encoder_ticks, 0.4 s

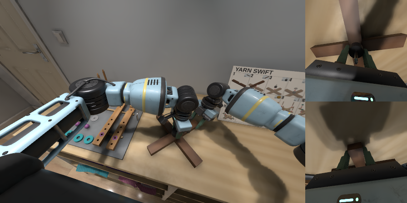R joints 105 25 -84 68 98 -87 -92, 569 -123 23, -22 24 -94, -72 -70 -1, 40. L joints 112 8 -92 88 85 -87 -167, 477 -29 50, 0 0 -100, 92 38 0, 41. Torso joints 398. Base. Head 14 43. Camera 198 20 488, 71 17 -68, 24 -97 0
3239,2327,1097,2826,3165,1062,1003,40,3324,2140,998,3052,3015,1061,148,41,398,0,0,2048,2205,2536

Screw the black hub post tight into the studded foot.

3238,2327,1097,2826,3165,1063,1002,39,3323,2140,995,3051,3015,1064,184,56,398,0,0,2048,2203,2534
